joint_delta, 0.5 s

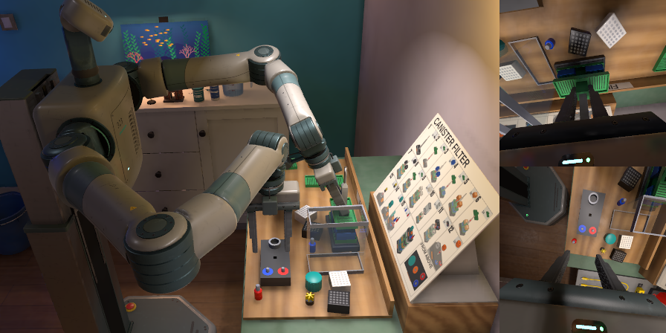R joints 98 56 -93 122 -84 91 -24, 505 -280 990, 0 0 -100, 100 1 0, 63. L joints 94 9 -105 88 70 -72 85, 711 -39 917, 41 0 -91, -1 100 0, 28. Torso joints 695. Base. Camera 513 -1119 1720, -5 85 -52, 100 2 -5

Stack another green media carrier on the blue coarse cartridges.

R500500500499501500500500 L491499496497492507502510 B500500500
